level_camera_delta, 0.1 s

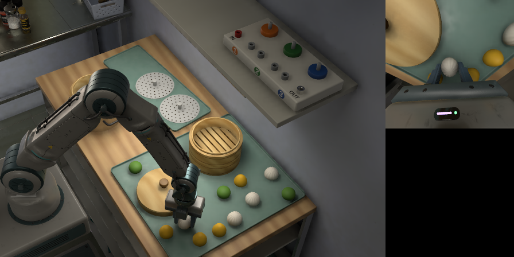R 2 1411 905, 0 100 1, 96 0 -27, 41. Base. Camera 1442, 1 74 68, 100 -2 0

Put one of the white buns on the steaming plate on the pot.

R488463515500500500499
